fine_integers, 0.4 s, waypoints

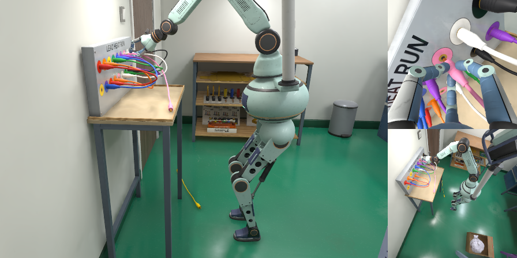R 673 -106 1043, 81 -17 -56, -58 -12 -81, 15, tips 0 -14 145, 15 6 145, -15 7 145. Base. Camera 273 1530 1245, 4 -93 -36, -100 -4 1
67344,-10584,104322,-17238,16705,-10784,1541,0,-1391,14488,1531,571,14516,-1547,672,14548,0,0,0

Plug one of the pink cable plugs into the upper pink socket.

68308,-10432,104078,-17257,16702,-10764,1253,0,475,13402,-1669,-829,12116,1928,-671,11948,3,0,0
